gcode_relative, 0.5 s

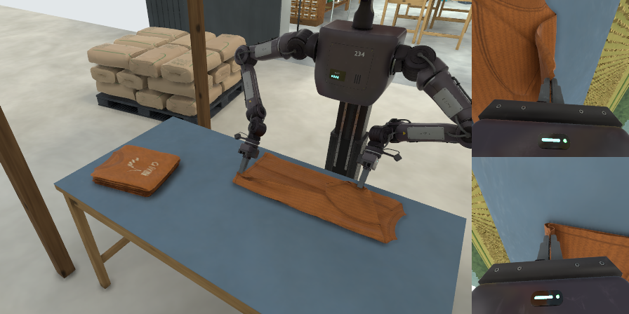R 378 -323 52, 62 1 -78, -78 0 -62, 2. L 291 176 141, 62 -1 -79, 79 0 62, 3. Base. Camera 1375 351 962, -67 -48 -57, -57 82 -1

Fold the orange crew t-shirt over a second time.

T1 G91 G1 X-8.3 Y0.0 Z-6.4 A-0.1 B-4.2 C0.1 S2.0
T2 G91 G1 X-29.0 Y1.8 Z-28.1 A0.0 B-4.2 C0.1 S0.1
